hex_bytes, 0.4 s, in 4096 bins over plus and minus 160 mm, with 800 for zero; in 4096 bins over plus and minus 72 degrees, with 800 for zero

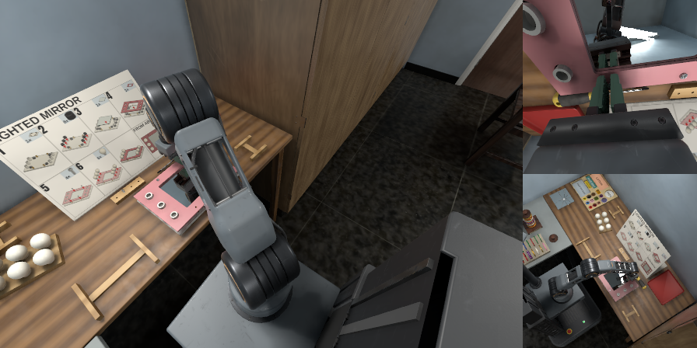R -285 622 542, 0 100 -1, -55 -1 -83, 7. Base. Head -55 53. Camera 1454, 0 80 61, 100 0 0

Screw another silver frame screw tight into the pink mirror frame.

8008008007FD7FD8D3C42800800800800800
